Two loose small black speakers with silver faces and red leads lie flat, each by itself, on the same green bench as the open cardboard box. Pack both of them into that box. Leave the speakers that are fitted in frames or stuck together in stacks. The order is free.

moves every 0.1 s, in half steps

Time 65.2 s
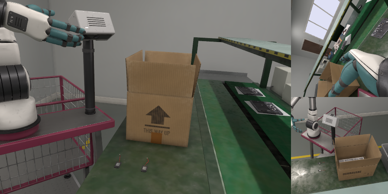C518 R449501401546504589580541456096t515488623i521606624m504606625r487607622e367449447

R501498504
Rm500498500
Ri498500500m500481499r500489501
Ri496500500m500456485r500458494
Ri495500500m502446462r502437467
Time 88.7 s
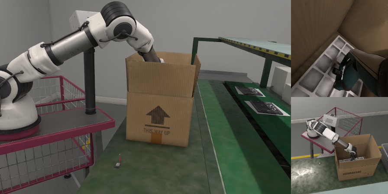C518 R521612511501592460513540591010t517526606i519557608m506545565r490542557e478498441

R498508502
hold
hold
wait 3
R498496498
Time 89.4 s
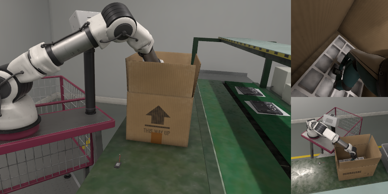C518 R521613511501592460513539591010t517526606i519557608m506545565r490542557e479499441

R497496496t498502499i501495497
hold
hold
hold
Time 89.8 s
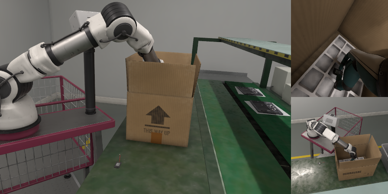C518 R521613511501592460513539591010t516526607i519557608m506545565r490542557e479499441

hold
Rt500501499i500496498
Ri500498499
Rt500499500i500501500
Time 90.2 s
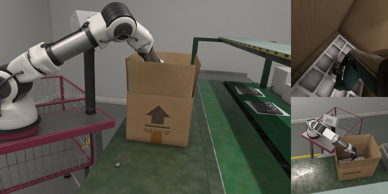C518 R521613511501592460513539591010t516526607i519557608m506545565r490542557e479499441

Rt499497500i500503500
Rt499495500i500505500
Rt500494500i499513500m500499504r500499503
Rt501499500i498511500m500500506r500499505
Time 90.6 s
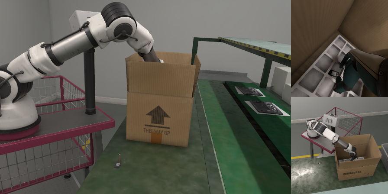C518 R521613511501592460513539591018t515521607i518564608m506544566r490542558e479499441

Rt502502500m500500506r500498506
Rm500500505r500499505
Rr500500504
hold
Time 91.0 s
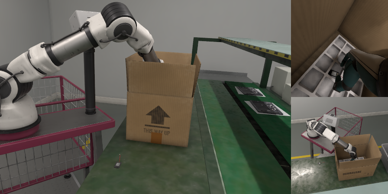C518 R521613511501592460513539591020t517523607i517571608m506544573r490540565e479499441

Rm500500501r500500501
hold
R498496500t500499500i500501500
R498484500
R500466500500498498500
R507446495500490498500
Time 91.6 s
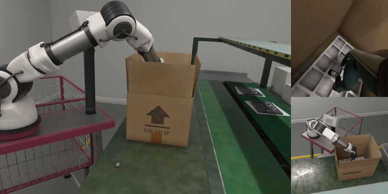C518 R522610511501592460513539591021t517522607i517572608m506544574r490540566e478497440

R516430489501482496500
R527416479505474493500
R534408476506466491500
R537408471505462493500
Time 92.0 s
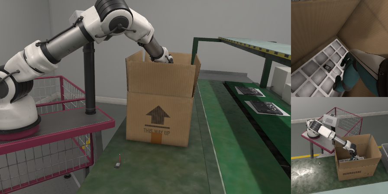C518 R526597508510592463501537593021t517522607i517572608m506544574r490540566e476493431

R537410469505460493500e499500439
R535412467506462491500e497502440
R534408463506462491500
R529408460506462491500
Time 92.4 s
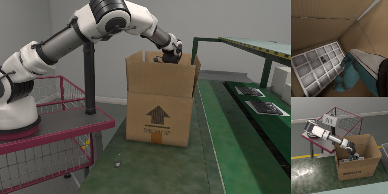C518 R535576501527593473475533591021t517522607i517572608m506544574r490540566e475492419

R527406457507460493500
R522402451507460493500
R515400449505460493500
R505398440505462495500
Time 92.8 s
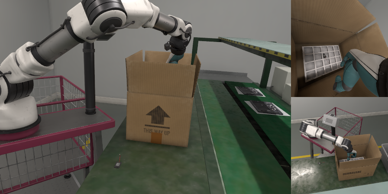C518 R541557492537592487452531582021t517522607i517572608m506544574r490540566e473491409

R497396436506464497500
R486402433506468497500
R477404429504470497500e473486450
R468412426502472500500
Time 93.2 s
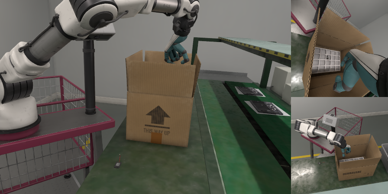C518 R539537478542591500434530569021t517522607i517572608m506544574r490540566e467488399

R460418424502474502500
R449428420500474502500
R440444415496474503500
R433472423492476501500
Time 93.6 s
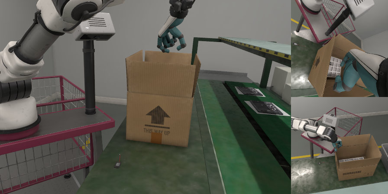C518 R529522462540591509422529556021t517522607i517572608m506544574r490540566e459484388

R430498429490478502500
R429530435488480500500e451494440
R428554440486480499500e453500441
R432574449484482499500e458504447
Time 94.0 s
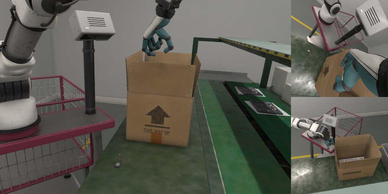C518 R517525449540591508416533543021t517522607i517572608m506544574r490540566e448482376

R435586457484484501500
R443594464485486505500
R445598465487488506500
R449600466489488508500
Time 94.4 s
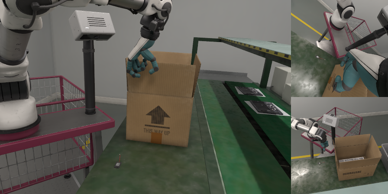C518 R505544440538592503411536529021t517522607i517572608m506544574r490540566e442484368

R452600470492490512500
R456602469493492516500
R458600469495492519500
R460598469496494523500
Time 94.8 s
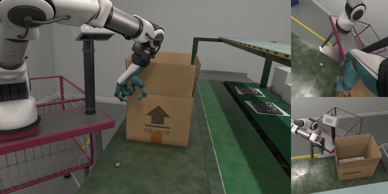C518 R494568432528596500406528520021t517522607i517572608m506544574r490540566e443490362

R462600468497496527500
R466602470499496529500e536572473
R468602469501496528500e538580473
R475594474500496522500e533572480
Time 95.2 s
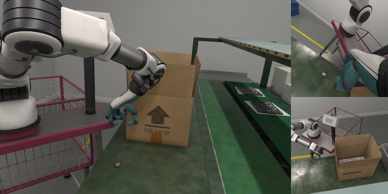C518 R486589425509600500402509517021t517522607i517572608m506544574r490540566e450504357

R481586483499498518500
R488566492
R495546497499500504500
R498524500
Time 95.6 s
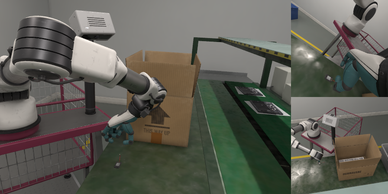C518 R483604422500600500401500516021t517522607i517572608m506544574r490540566e455514356

R500510502500500500500
hold
hold
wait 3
R500498502
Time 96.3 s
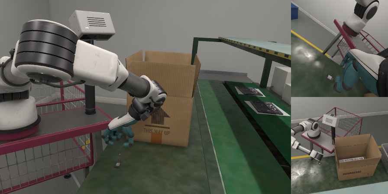C518 R483606422500600500401500516021t517522607i517572608m506544574r490540566e456515356

hold
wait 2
R498510502
R498526502
R500540500
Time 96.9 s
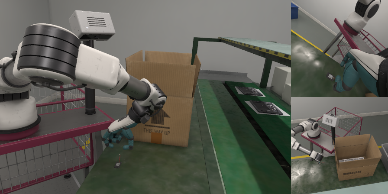C518 R483610423500600500401500516021t517522607i517572608m506544574r490540566e457517356

R500548500
R500552500
R500550500500498500500
R500542502
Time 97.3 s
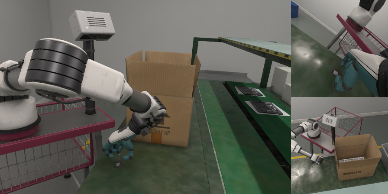C518 R483619422500600500401500516021t517522607i517572608m506544574r490540566e460523356

R498536502e508532497
R498524500
R500516500
R500506500
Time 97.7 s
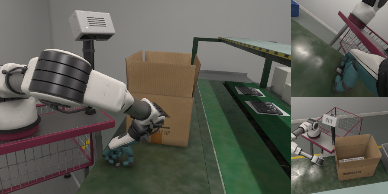C518 R483625422500600500401500515021t517522607i517572608m506544574r490540566e461528356

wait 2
R498498502
Rt501505500i501495500
hold
Ri500495500
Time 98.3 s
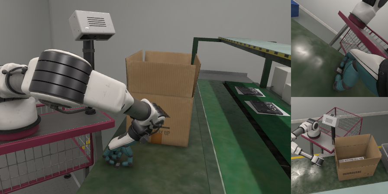C518 R483626422500600500401500515015t517525607i518568608m506544574r490540566e461528356

Ri500495500
Rt500501499i501495500
Rt500502499i501495500
Rt500503500i501495500
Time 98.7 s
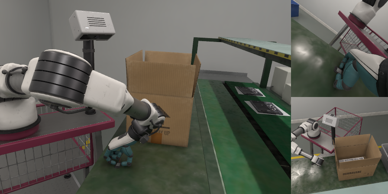C518 R483626422500600500401500515010t518528606i518562608m506544574r490540566e461528356

Rt500504500i500495500
Rt500501500i499500500
Rt500502499i500498498m500500499r500500499
Rt500503498i501496497m500500497r500500497
